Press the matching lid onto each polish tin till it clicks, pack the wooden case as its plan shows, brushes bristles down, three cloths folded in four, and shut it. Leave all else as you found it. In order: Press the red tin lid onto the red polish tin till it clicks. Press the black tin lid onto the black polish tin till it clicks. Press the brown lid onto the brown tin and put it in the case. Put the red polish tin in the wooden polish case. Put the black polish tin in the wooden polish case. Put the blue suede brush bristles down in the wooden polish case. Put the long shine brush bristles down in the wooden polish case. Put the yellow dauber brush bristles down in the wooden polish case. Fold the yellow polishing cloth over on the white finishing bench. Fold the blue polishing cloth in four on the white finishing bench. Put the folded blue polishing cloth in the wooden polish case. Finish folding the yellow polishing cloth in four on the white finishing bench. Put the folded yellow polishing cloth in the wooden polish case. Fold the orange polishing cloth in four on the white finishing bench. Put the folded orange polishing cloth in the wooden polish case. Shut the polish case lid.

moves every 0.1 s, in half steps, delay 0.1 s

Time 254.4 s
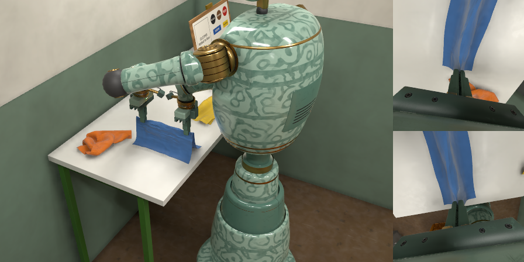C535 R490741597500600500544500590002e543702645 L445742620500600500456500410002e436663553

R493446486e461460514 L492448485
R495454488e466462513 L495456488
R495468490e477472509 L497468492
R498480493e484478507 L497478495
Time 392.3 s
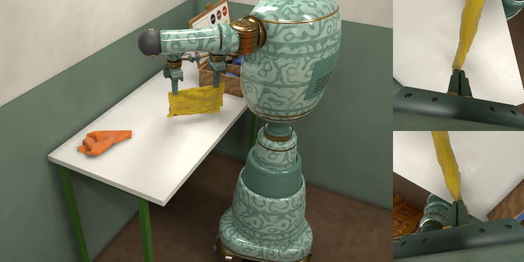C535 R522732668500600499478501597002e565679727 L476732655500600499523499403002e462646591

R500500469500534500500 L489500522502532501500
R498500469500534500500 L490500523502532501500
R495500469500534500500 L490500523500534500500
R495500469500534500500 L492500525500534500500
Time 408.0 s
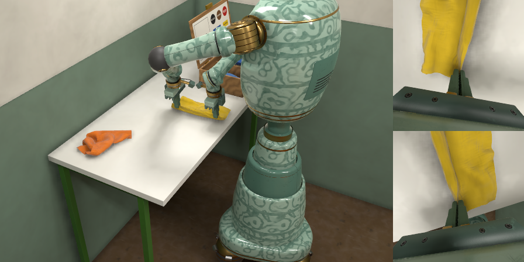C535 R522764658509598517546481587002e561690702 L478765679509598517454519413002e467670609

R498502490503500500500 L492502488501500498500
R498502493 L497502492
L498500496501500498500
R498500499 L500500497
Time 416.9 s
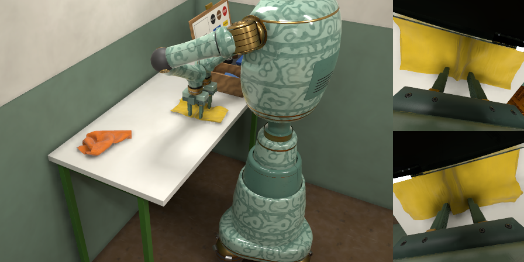C535 R509769688500600500410500543039e570691720 L499769665500600500590500457039e469673613

R502506501500500500496 L498506499499500502496
hold
R502508501500500500495 L498506499500500500496
hold
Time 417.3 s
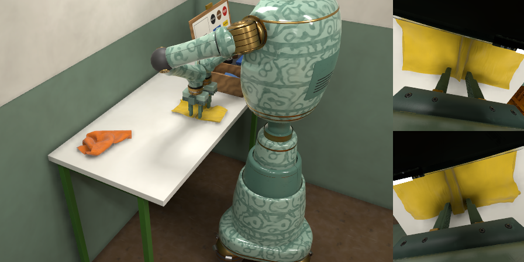C535 R509769688499600500410499543031e570691720 L499769665500600500590500457031e469673614

R502506501498500499496 L498506499500500500496
hold
R500506500500500500496 L498506499499500502495
hold
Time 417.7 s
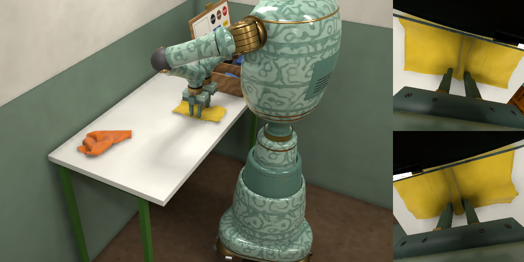C535 R509769688499600500410499543023e570691720 L499769665500600500590500457023e469673614

R502508501501500498495 L498506499500500500495
hold
R502506501500500500495 L498506499500500500495
hold
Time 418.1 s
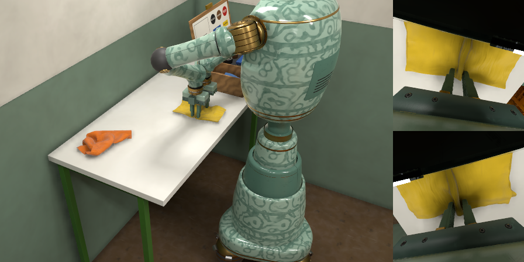C535 R509769688500600501410499543015e570691720 L499769665500600500590500457015e469673614

R502506501500500500496 L498506499499500502495
hold
R502508501498500499494 L498506499500500500494
R502508501498500499494 L498506499500500500494
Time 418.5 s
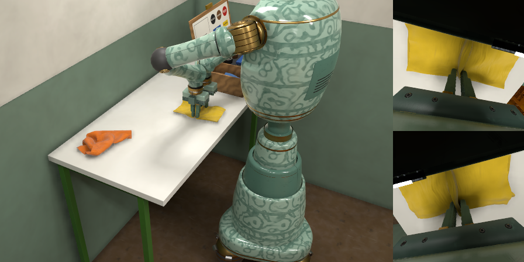C535 R509769688499600501410499543004e570691720 L499769665500600500590500457004e469673614

hold
R502506501
hold
hold
R502508501
hold
hold
R502506501
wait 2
R502508501
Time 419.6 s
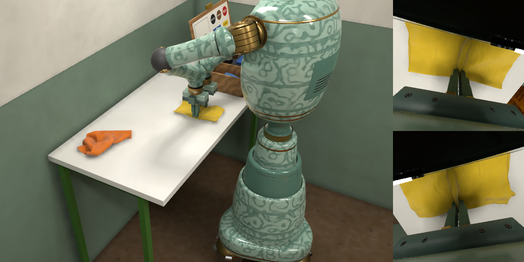C535 R509769688500600500410500543004e570691720 L499769665500600500590500457004e469673614

hold
hold
R502506501
hold
hold
R502508501
hold
hold
R502506501
hold
hold
R502508501
hold
hold
hold
R502506501
hold
hold
R502508501
hold
hold
R502506501 L498508499
hold
L498506499
R502508501
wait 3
R502506501
hold
hold
R502508501
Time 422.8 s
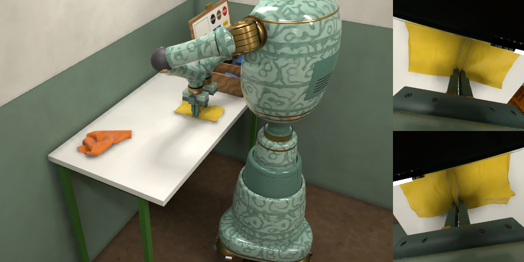C535 R509769688500600500410500543004e570691720 L499769665500600500590500457004e469673614

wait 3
R502506501
hold
hold
R502508501
hold
hold
R502500501 L498498499
R502490501 L498488499
R499472502 L498470499
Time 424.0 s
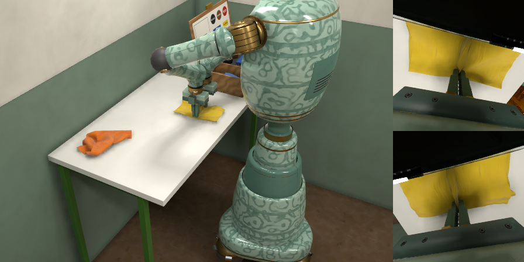C535 R509768688500600500410500543004e570691721 L499768665500600500590500457004e469672613

R500452500 L501452498
R501436498 L501438498
R502430501 L500430500
R500428500 L500428500
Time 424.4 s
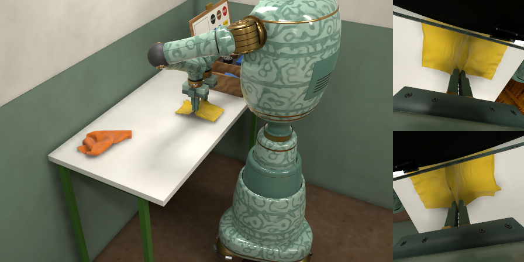C535 R509754688500600500410500543004e569686726 L499754665500600500590500457004e466665611

R502428501 L502428501
R502426504 L502428504
R503428508 L505428510500500500500
R504430517502500501500 L505430515
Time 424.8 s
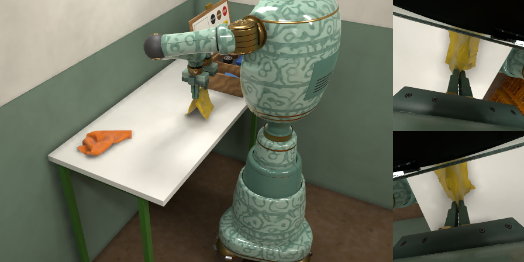C535 R509741688500600500410500543004e568678731 L499741666499600500590501457004e464656610

R508432525502502501500 L506432524502500501500
R511436530502502501500 L510436532502502504500
R513438534503502503500 L511438536
R513440537503502503500 L513438540502502504500
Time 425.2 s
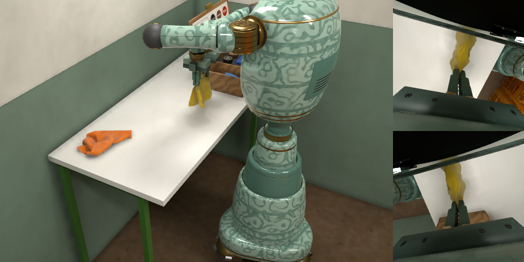C535 R511727695498600502410497544004e570669738 L501727672497600501590503456004e464647615

R513440537502502504500 L513440540502502504500
R515442541502502504500 L513442540502504504500
R516446546 L515444544502502504500
R520454551503502503500 L518454552502502504500
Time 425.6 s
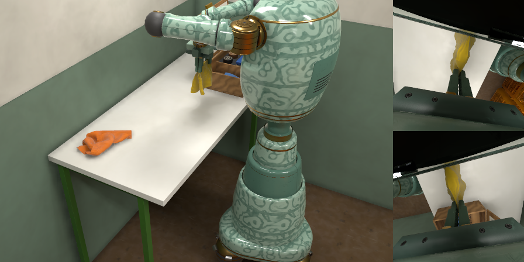C535 R514715703495600503411494545004e574661746 L503715681494600503589506455004e466639623

R522464558502502504500 L520464559502502504500
R524478565502502504500 L524478565505502504500
R525490566502502504500 L525490566503500505500
R525498566505500504500 L527496567503500505500
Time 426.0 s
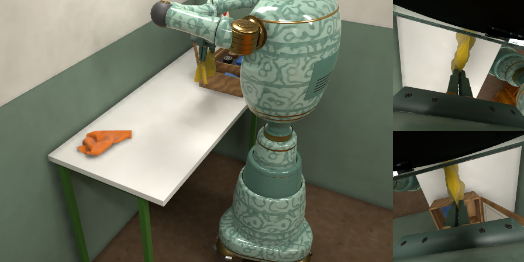C535 R519710718491599505412490546004e584658753 L508710695491599504588510454004e472635635

R527500567505500504500 L527498567
R528500569503500505500 L527500567505502504500
R527500567503502505500e558512521 L527500567503502505500
R527500567e554512517 L527500567503500505500
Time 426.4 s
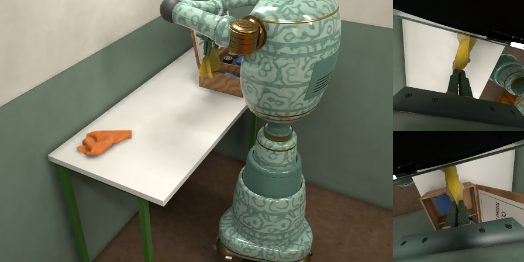C535 R524710732488599507413486546004e596659759 L514710710487599506588514454004e480636648

R527500567503500503500 L527500567503500505500
R527500567503500505500 L524500568503500505500
R527500567503502505500 L524500568503502505500
R527502567503502505500 L525502566505502504500
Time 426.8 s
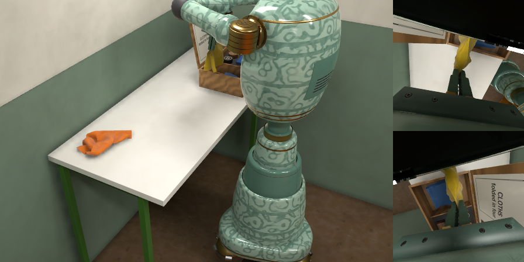C535 R529710745485599508413483546004e607660762 L518710722484599507587517454004e490638659

R522508566503502505500 L522510566505500504500
R512526560503500505500 L510526559505500507500
R501542551503500505500 L500542550505500507500
R490556533503500505500 L489558535505500507500
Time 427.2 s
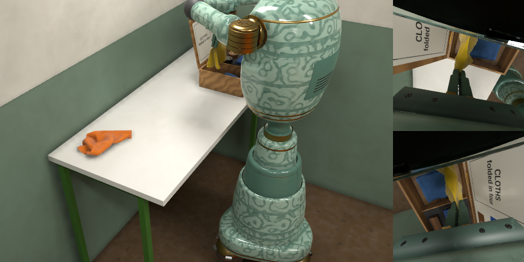C535 R532716759481598510414479546004e614664762 L521716736480598510586522454004e501644666

R482562521505500507500 L481564523
R480560512 L477562512503502505500
R482552508503500503500 L479554509503502505500
R488538505503500503500 L486540504
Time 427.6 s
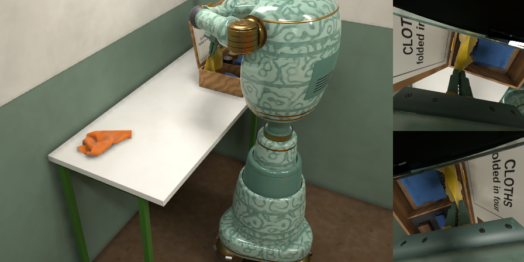C535 R528728761479597512415476546004e612671760 L517728739478597511585525454004e505653668

R493522502 L490524502
R497508500 L494510500502500501500
hold
hold
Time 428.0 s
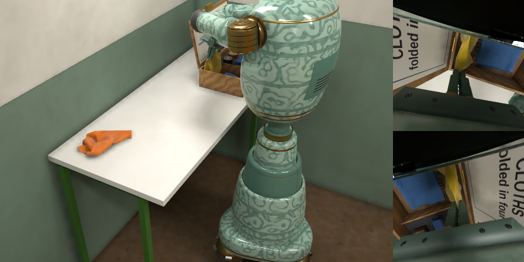C535 R527730762478597513415475546004e612672759 L516730739477597512585526454004e505655668

R501500498
hold
hold
R500498500499500502500
hold
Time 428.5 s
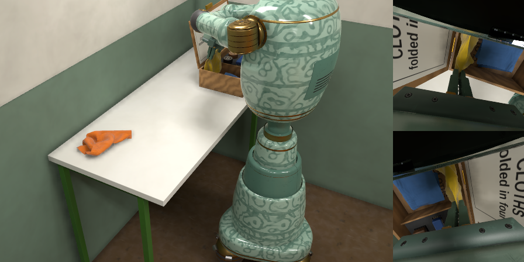C535 R527730762478597512415474546004e612673759 L516730739477597512585526454004e505655668

hold
hold
R501502498 L503502500
R503508500502500501500 L503508500502500501500
R503516500 L504516501
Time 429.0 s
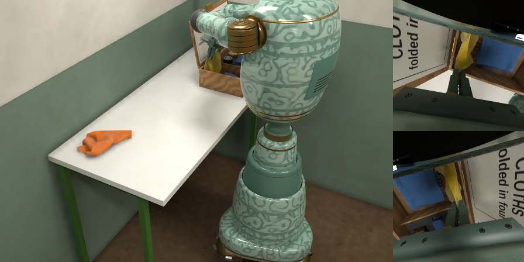C535 R527731762477597512415474546004e612673759 L516731740477597512585526454004e506656668

R506522500502500501500 L506522502503500503500
R512522495502502501500 L515522497
R522522490 L523522491
R529518485502500501500 L529518485
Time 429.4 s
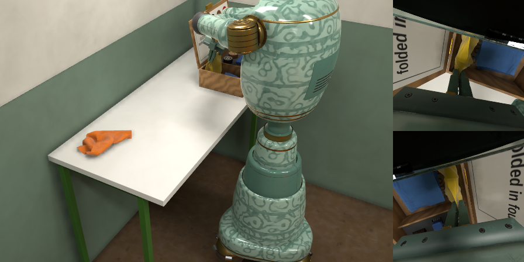C535 R530736761477596513416473546004e615675758 L519736739476596513585528455004e507659668

R531516482 L530516483
R530516483 L530516483e506500502
R528518482 L530518483e509500505
R529520485 L529520485
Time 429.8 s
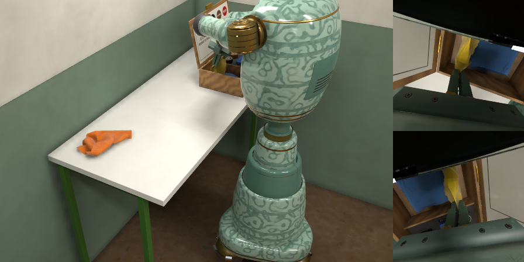C535 R535739758476596514415472546004e621676758 L524739736476596514585528455004e508659668

R527522484498500499500 L526522485498500499500
R526522485 L526522485e507524498
R524524487498500499500 L526524485498500499500e507530495
R523522488 L523522485e507526495
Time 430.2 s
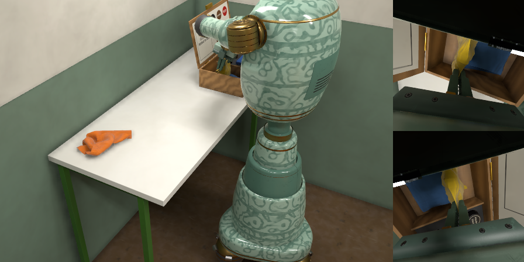C535 R541744755477596513415473546004e625678757 L530744733476596513585527454004e510663668

R520518488 L520518488
R515512492 L515512492
R508508494 L508508497
R503504497 L504504498
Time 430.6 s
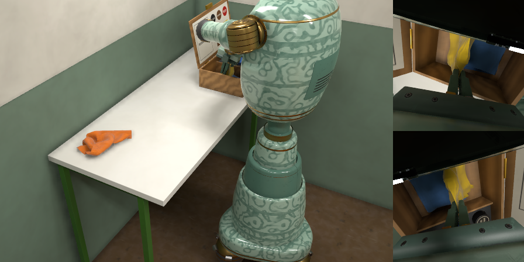C535 R544747753477596513415473546004e627679757 L534748731476596513585527454004e511666668

hold
hold
hold
R503500500 L501500498498500499500
R505504497 L504504495
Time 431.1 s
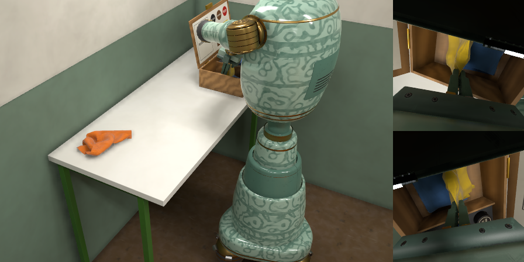C535 R544748753477596513415474546004e627679757 L534748731477596513585527454004e512666668

R510508495498500499500 L510508495
R514512493 L514514493
R518516492 L518516492501500498500e505520497
R521520491501500498500 L519520490e504528493
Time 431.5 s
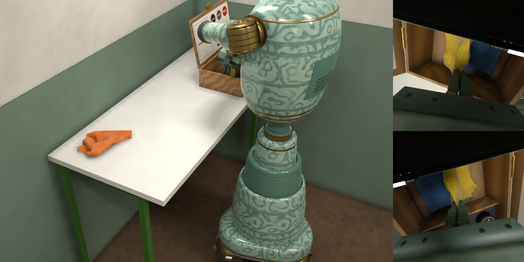C535 R547750752477597512415474546004e629680756 L536750730477597512585526454004e513668668

R522520490500500497500 L520520488498500499500e508528494
R522520490 L519520490e513520498
R522520490 L522520490
R522520490 L522520490500500497500
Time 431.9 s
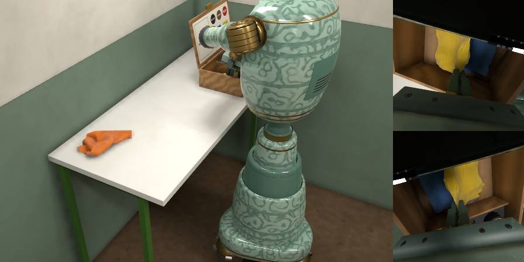C535 R551754750479597512415476546004e632681755 L540755728478597511585525454004e515673667

R522518490498500499500 L523520488e511522493
R522518490498500496500 L520518488498500496500e511528491
R522514490495500493500 L523514488497500495500e509524492
R520508488495500490500 L520510488497500492500
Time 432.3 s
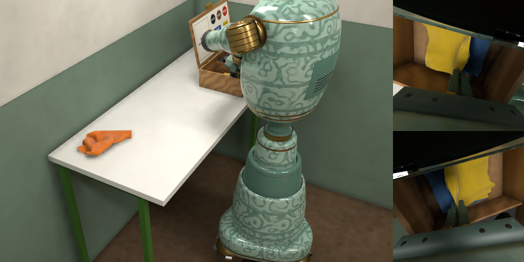C535 R556759748481598510414479547004e634682755 L545759726481598510586521454004e517678665

R515504492497500492500 L518506492497500492500
R510502495 L510502495497500495500
R505502497498500499500 L504500498
R503500497498500499500
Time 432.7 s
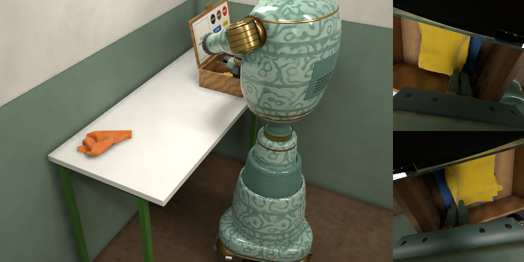C535 R559760747485598508413483547004e634682755 L548760725485599508587517453004e517679665

hold
hold
R500500500500500500514 L501498498500500500514
hold
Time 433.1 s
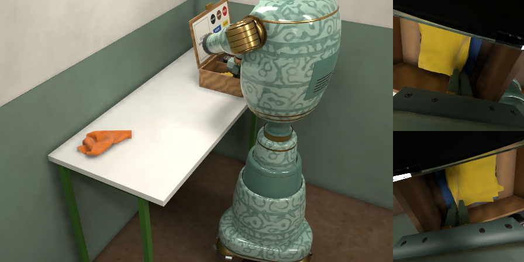C535 R559760747485599508413483547004e634682755 L548760725485599508587517453004e517679665

hold
hold
hold
L500500500
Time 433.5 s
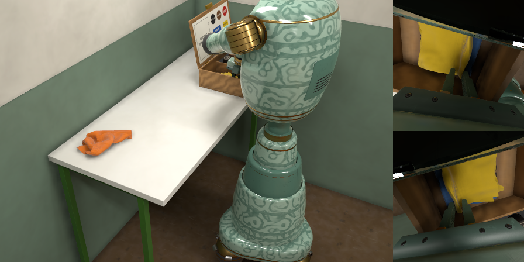C535 R559760747485599508413483547018e634682755 L548760725485599508587517453018e517679665

hold
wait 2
R504494498 L503494497498500499500
R508488497500500497500 L507488495498500496500
R512478495498500493500 L512478492497500495500
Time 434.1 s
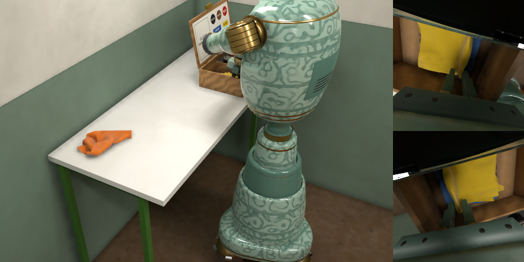C535 R559759746486599508413484547018e635681755 L549759724486599507587515453018e517678665

R515468492497500492500 L515470489497500492500
R516458490495500490500 L515458489495500490500
R512450492493500489504 L512450492495500490504
R505448494493500489500 L506448492495500490500
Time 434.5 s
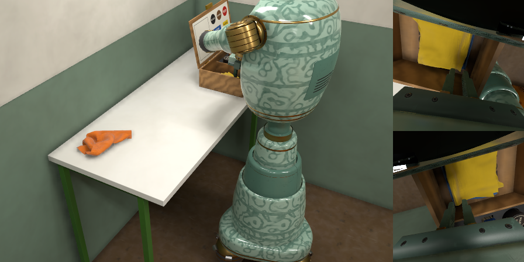C535 R562750745492600504412491547021e635677757 L551751722493600504588509453020e513675665

R500448494495500490503 L500446494495500490505
R497448492497500492500 L495448493495500490500
R492448488497500492506 L493450489494502492505
R484456479497500495500 L486456480
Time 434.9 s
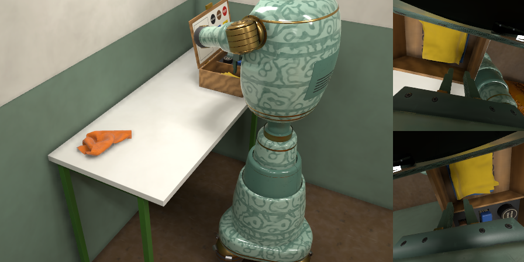C535 R561738743499600501412499548030e632672759 L551739720499600500588501452030e507670665

R478466471497498497505 L478466471498500499505
R473476461 L472474463
R471480460500500500503 L471480460498500499504
R472484463 L472484463498500499500
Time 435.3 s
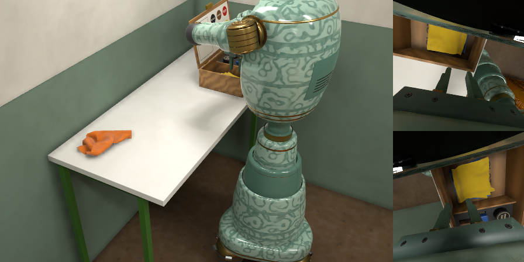C535 R556734736499600500412499547038e625672760 L546734714500600500588500452039e498666661

R476486469 L476488469
R483490477 L483490477
R489494485 L492494485
L497496492
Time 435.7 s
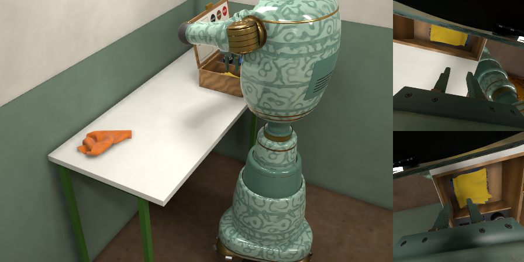C535 R552732731499600501412499547038e619672760 L542732709500600500588500452039e492664657

R500498497
L500500500
hold
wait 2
B500502500
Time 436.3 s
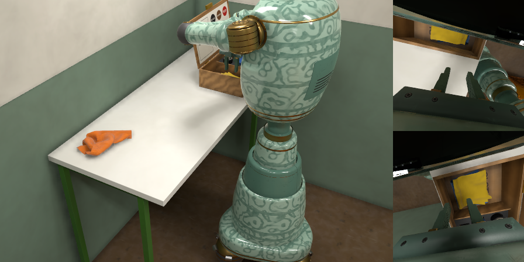C535 R552732731499600500412499547038e619672760 L541732709500600500588500452039e492664657

B498508500
B496517500
B493527500
R497496495501500498500 B492535500
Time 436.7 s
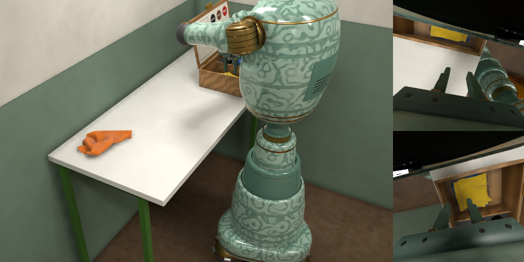C535 R548732724499600500412499547038e616672754 L537732701500600500588500452039e489664651

R498498496 B490542500
B489548500
B488552500
B488554500
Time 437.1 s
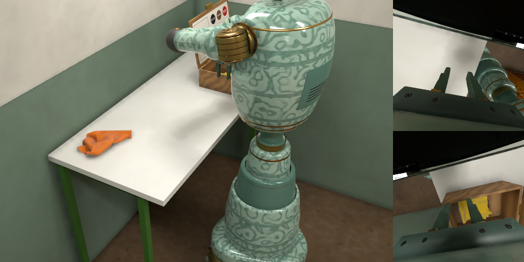C535 R539732708500600501412500547038e605672737 L528732686500600500588500452039e479664634

B487554500
B487554500
B488550500
B490546500
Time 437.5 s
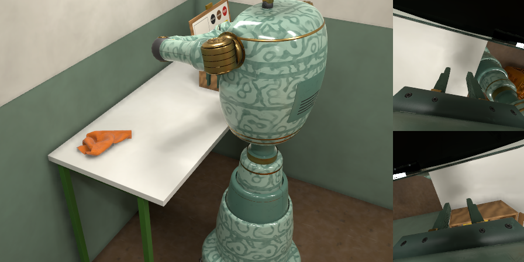C535 R528732688500600501412500547038e594671717 L517732666500600500588500452039e467664615

B491540500
B492533500
B494524500
B496515500
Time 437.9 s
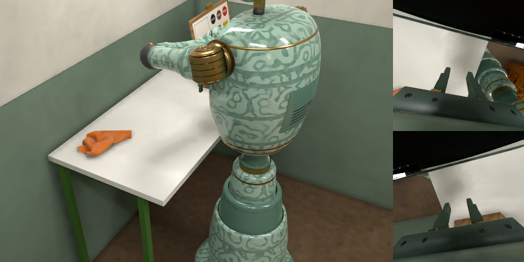C535 R520732675500600501412500547038e587671705 L509732653500600500588500452039e460664602

hold
hold
hold
hold
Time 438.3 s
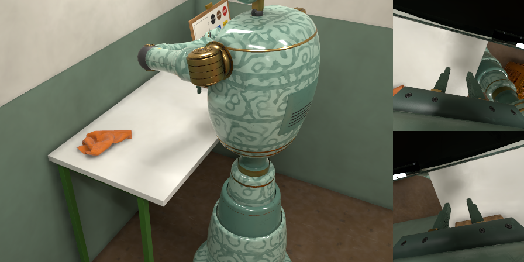C535 R520732675500600501412500547038e586671704 L509732652500600500588500452039e459664601

hold
L492500494500504503500
L482502490499508504500
L463504482499516507500
